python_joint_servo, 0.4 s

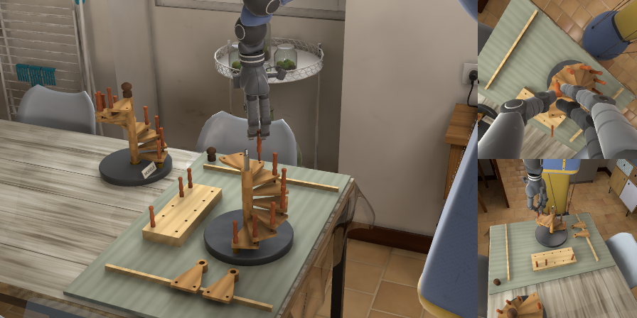R joints 126 25 -125 108 -63 28 29, 726 -108 1037, -4 1 -100, -76 65 4, 1, tips 0 -12 177, 15 15 179, -15 8 177. Torso joints 651. Base. Camera -166 1087 1735, 55 -69 -46, -79 -61 -3
arm.servo_j([2.206, 0.444, -2.184, 1.888, -1.098, 0.481, 0.508])
arm.gripper.move(0.001)
arm.move_thumb(0.000, -0.012, 0.177)
arm.move_index(0.015, 0.015, 0.179)
arm.move_middle(-0.015, 0.008, 0.177)
torso.move(0.651)
base.move(0.000, 0.000, 0.000)

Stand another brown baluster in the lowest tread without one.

arm.servo_j([2.188, 0.446, -2.187, 1.879, -1.093, 0.480, 0.500])
arm.gripper.move(0.000)
arm.move_thumb(0.000, -0.008, 0.174)
arm.move_index(0.015, 0.011, 0.177)
arm.move_middle(-0.015, 0.009, 0.177)
